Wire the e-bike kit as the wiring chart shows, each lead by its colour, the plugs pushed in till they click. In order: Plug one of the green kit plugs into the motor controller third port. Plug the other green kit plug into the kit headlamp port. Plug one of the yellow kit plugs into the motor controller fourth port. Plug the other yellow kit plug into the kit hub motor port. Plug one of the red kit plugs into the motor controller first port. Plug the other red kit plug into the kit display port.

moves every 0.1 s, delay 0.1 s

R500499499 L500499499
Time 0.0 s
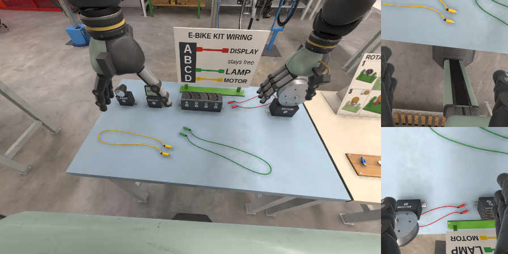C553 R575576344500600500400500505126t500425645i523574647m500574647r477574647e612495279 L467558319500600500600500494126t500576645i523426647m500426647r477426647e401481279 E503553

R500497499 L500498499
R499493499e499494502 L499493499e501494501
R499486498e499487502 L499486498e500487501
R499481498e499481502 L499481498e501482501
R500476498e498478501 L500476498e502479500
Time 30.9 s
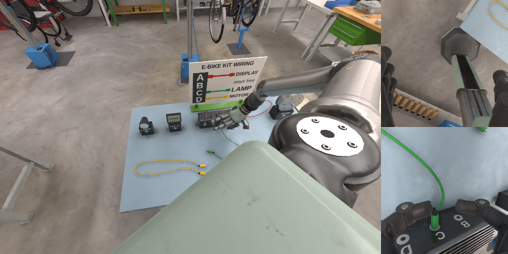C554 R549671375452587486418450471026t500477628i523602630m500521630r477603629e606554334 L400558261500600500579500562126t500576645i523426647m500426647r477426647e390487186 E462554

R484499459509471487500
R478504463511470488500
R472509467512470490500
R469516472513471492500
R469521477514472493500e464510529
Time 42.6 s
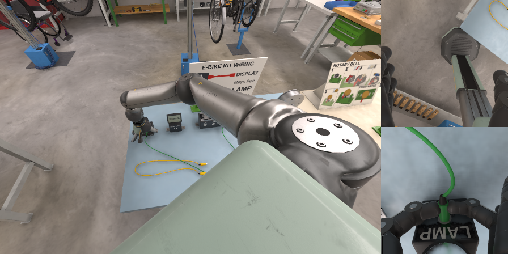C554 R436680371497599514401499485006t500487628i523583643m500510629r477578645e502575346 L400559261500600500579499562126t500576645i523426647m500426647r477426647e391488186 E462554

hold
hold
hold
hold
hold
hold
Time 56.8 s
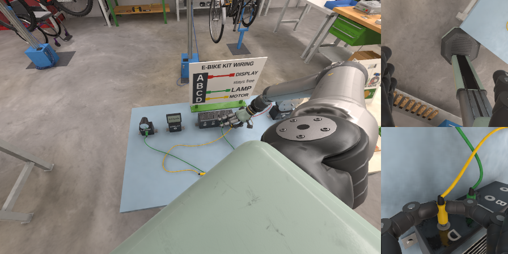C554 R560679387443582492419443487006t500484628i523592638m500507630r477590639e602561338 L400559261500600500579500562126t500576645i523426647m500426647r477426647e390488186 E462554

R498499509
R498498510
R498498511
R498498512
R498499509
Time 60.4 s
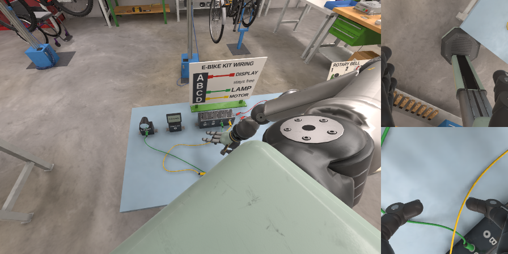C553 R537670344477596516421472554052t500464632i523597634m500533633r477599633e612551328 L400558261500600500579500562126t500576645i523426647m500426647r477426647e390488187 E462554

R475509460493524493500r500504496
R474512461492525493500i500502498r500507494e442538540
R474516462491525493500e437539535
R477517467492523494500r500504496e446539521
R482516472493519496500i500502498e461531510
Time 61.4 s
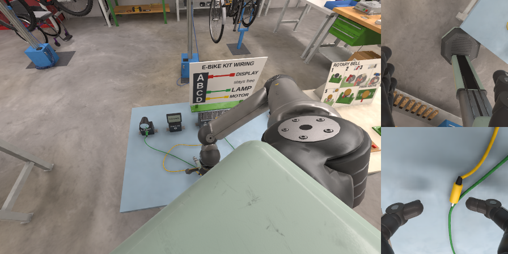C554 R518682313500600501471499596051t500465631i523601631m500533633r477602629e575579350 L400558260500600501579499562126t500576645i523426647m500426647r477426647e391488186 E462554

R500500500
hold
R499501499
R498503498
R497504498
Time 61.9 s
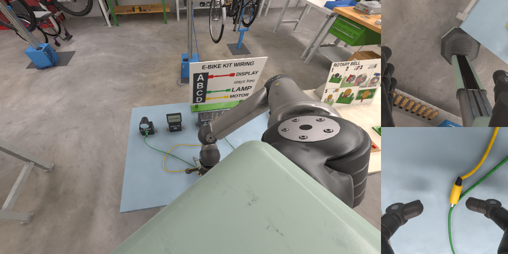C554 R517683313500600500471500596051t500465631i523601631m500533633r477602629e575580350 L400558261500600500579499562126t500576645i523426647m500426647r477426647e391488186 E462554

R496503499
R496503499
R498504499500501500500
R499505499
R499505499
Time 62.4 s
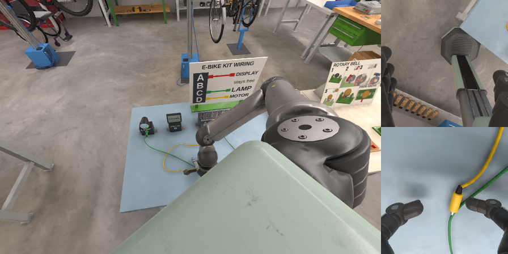C554 R516685313500600500471500596051t500465631i523601631m500533633r477602629e572582350 L400558261500600501579499562126t500576645i523426647m500426647r477426647e391488186 E462554

R499503498
hold
hold
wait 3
R501499500
hold
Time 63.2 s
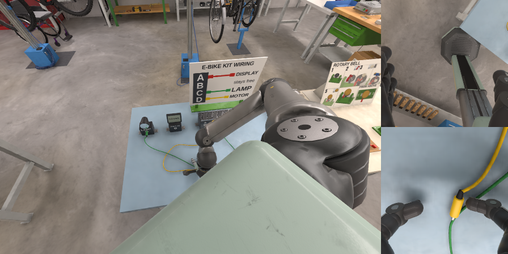C554 R515687312500600500472500596051t500465631i523601631m500533633r477602629e572583350 L400558261500600501579499562126t500576645i523426647m500426647r477426647e391488186 E462554

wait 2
R501500499t500503498i500502498m500497498
Rt500505498m500495498
R502499499t500505498m500496498
Rm500497499
Rm500496499
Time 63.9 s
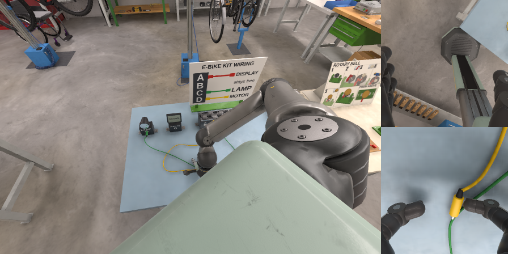C554 R515686313500600500472500596044t500468630i523600632m500530631r477602629e572582350 L400558261500600501579499562126t500576645i523426647m500426647r477426647e391488186 E462554

Rt500502500m500495500
Rt500505500m500495500
Rt500506500m500495500
Rm500495500
Rm500495500
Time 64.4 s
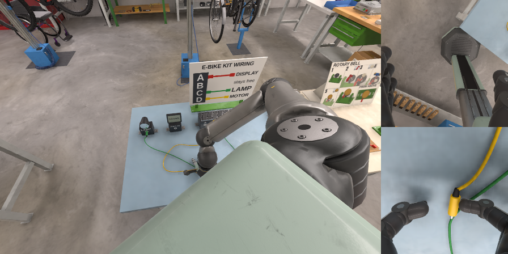C554 R515686313500600500472500596034t500473629i523600632m500524631r477602629e572582350 L400558261500600501579499562126t500576645i523426647m500426647r477426647e391488186 E462554

Rt500503500m500495500
Rt500503500m500495500
Rt500503500m500495500
Rt500504500m500495500
Rt500504500m500495500
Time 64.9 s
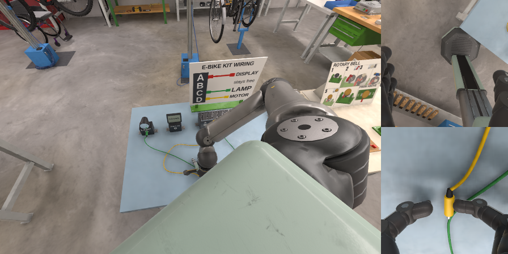C554 R515686313500600500472500596023t500477629i523600632m500517631r477602629e572582350 L400558261500600501579499562126t500576645i523426647m500426647r477426647e391488186 E462554

Rt500504500m500495500
Rt500505499m500495500
Rt500505499m500495500
Rt500505499m500495499
Rt500504500m500495500
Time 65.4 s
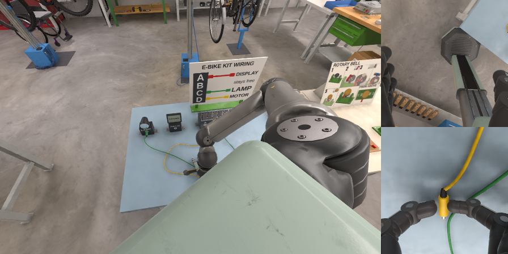C554 R515686313500600500472500596010t500483629i523600632m500510631r477602629e572582350 L400558261500600501579499562126t500576645i523426647m500426647r477426647e391488186 E462554

Rt500504500m500495500
R500500500t500504497i500502498m500492495r500498502
Rt500509493i500499501m500484488r500496503
Rt500514489i500496504m500477481r500494505
Ri500494505m500478482r500494505
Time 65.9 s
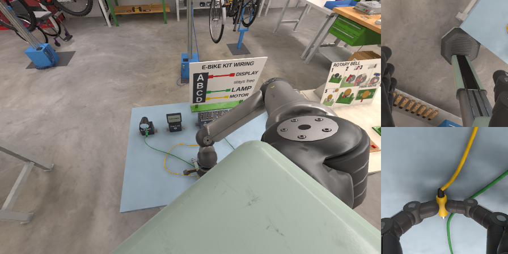C554 R515686313500600500472500596006t500484630i523600632m500508632r477602630e572582350 L400558261500600501579499562126t500576645i523426647m500426647r477426647e391488186 E462554

Rt500517489i500493505m500477482r500494505
R501500499i500493505m500477483r500493505
Rr500493504
R501502499i500495503r500493504
R501503499i500495503r500493504
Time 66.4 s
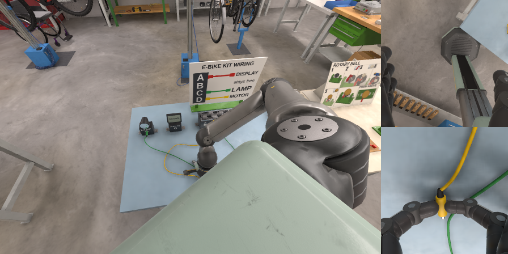C554 R515686313500600500472500596006t500484630i523591639m500507631r477591638e572582350 L400558261500600501579499562126t500576645i523426647m500426647r477426647e391488186 E462554

R501504499
R501505499i500494503m500478485r500494503
R501505500
R501505500t500518487m500481490
R501505499t500515490i500493504m500485492
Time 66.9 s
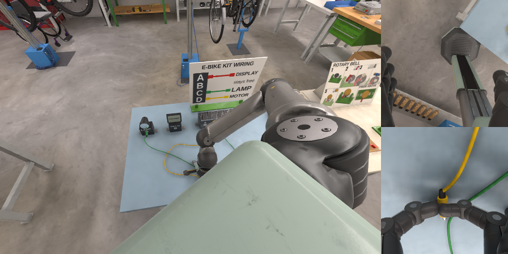C553 R515687313499600501472499596000t500487629i523589639m500500624r477588639e572583350 L400558261500600501579499562126t500576645i523426647m500426647r477426647e391488186 E462554

R501506499
Ri500493504
R501507499
hold
hold
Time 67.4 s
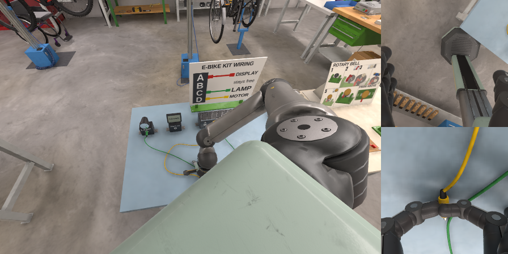C553 R515687313499600502472498596000t500487629i523589639m500500624r477587639e572583350 L400558261500600501579499562126t500576645i523426647m500426647r477426647e390488187 E462554

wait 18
R502501500t500514491i500495503m500486493r500497502
R504496500t500507495i500501500m500496499r500501500
R504495500t500497500i500510493m500511504r500509494
R502494499t500491500i500513491m500520504r500516489
R501495499
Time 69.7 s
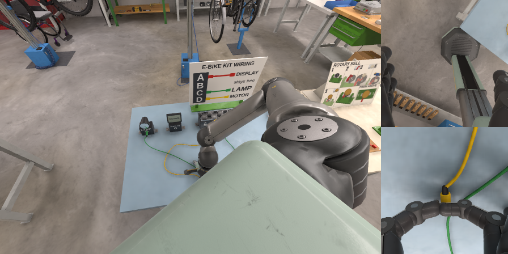C554 R516686313500600501472499596000t500487629i523590639m500501626r477589639e574582349 L400558261500600500579499562126t500576645i523426647m500426647r477426647e391487186 E462554

R501497499i500508493
R501498499t500496500i500504496
Rm500502501
R500499500i500504496
Ri500504496
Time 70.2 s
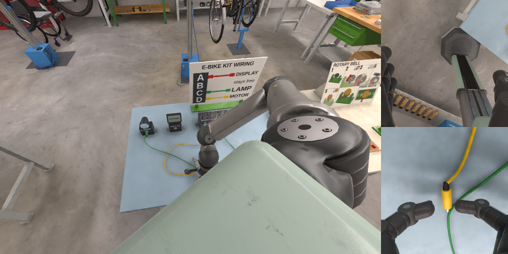C554 R516684313500600500472500596024t500479628i523599632m500520630r477602630e574581350 L400558261500600501579499562126t500576645i523426647m500426647r477426647e391488186 E462554

Ri500504496
hold
Rt500499500m500501500
R501499497t500495500m500505500
R501498495t500492500m500508500
R501497493t500489501i500504496m500511500e502505497
R502497493t500490503m500510502e507510492
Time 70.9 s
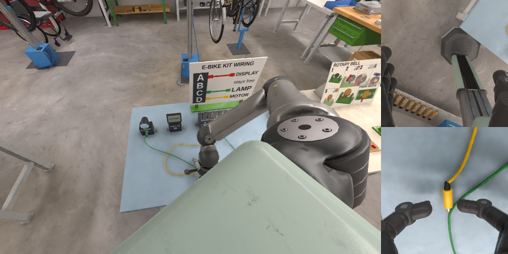C554 R517684312500600500472500596032t500475629i523599633m500524631r477602630e574581350 L400558261500600501579500562126t500576645i523426647m500426647r477426647e391488186 E462554

R502498494e509513489
R502498494e509514489
R502498495i500504496e507511491
Re504507495
hold
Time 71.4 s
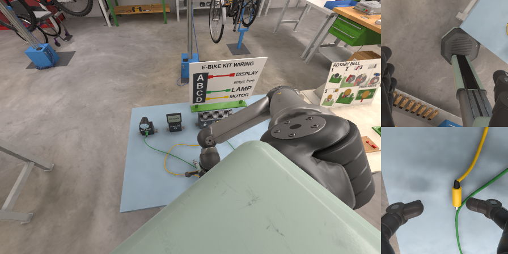C554 R517683310500600500471500596051t500465631i523598633m500534633r477602630e578587345 L400559261500600501579499562126t500576645i523426647m500426647r477426647e391488186 E462554

hold
Ri500504496
hold
hold
R500501498500498500500
R499503498500497500500i500506494
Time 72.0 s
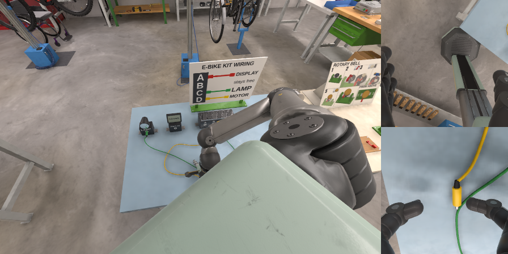C554 R517682309500600500471500596051t500465632i523598633m500534633r477602630e578588344 L400558261500600501579500562126t500576645i523426647m500426647r477426647e391487186 E462554

R498505498500497500500
R498505499500496500500i500504496
R498505499500497500500i500504496
R498505499
R499505498i500504496
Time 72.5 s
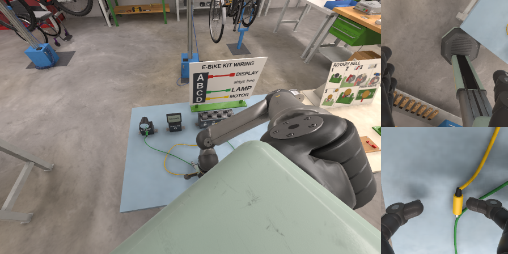C554 R516685309500600500466500594051t500465632i523598633m500534633r477602630e577589344 L400558261500600501579499562126t500576645i523426647m500426647r477426647e391487186 E462554

R500505499
R500505499
R501505499
R500499499
Ri500505495
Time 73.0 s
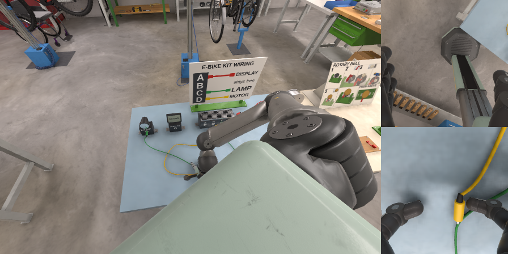C553 R516688309500600500466499594051t500465631i523599632m500534633r477602630e577591344 L400558261500600501579499562126t500576645i523426647m500426647r477426647e391488186 E462554

R500500500
Ri500505496
Ri500505495
hold
Rt500500499i500501499m500499499
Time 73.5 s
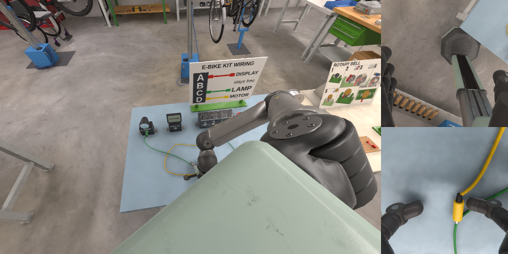C554 R516687309500600500466500594052t500465632i523602629m500534633r477602630e577591343 L400558261500600500579500562126t500576645i523426647m500426647r477426647e391487186 E462554

R501500499t500504498m500496498
Rt500505498m500495498
Rt500504498m500495499
R500500499
Rm500495499
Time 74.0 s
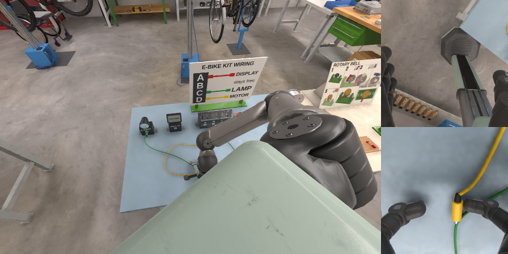C554 R516688309500600500466500594043t500469629i523603629m500529631r477602630e577591343 L400558261500600501579499562126t500576645i523426647m500426647r477426647e391488186 E462554

R501501499t500502500m500495500
Rt500505500m500495500
Rt500506500m500495500
Rm500495500
R500500499t500504500m500495500
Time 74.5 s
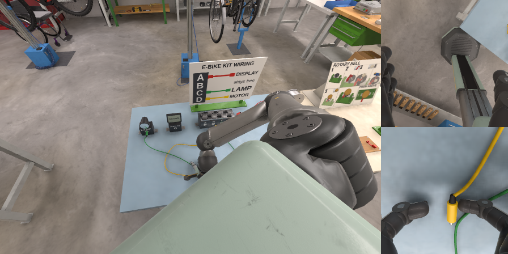C554 R516688309500600500466500594032t500473629i523603629m500523631r477602630e577591343 L400558261500600501579499562126t500576645i523426647m500426647r477426647e391488186 E462554

Rt500503500m500495500
R500501499t500503500m500495500
Rt500503500m500495500
Rt500504500m500495500
Rt500504500m500495500
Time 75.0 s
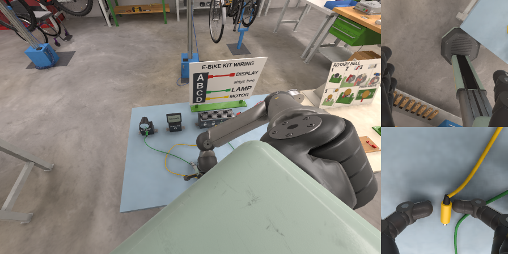C554 R516688309500600500466500594021t500477629i523603629m500516631r477602630e577591343 L400558261500600501579499562126t500576645i523426647m500426647r477426647e391488186 E462554

Rt500504500m500495500
Rt500504500m500495500
R501501500t500505500m500495500
Rt500505500m500495500
Rt500503499i500499501m500495498
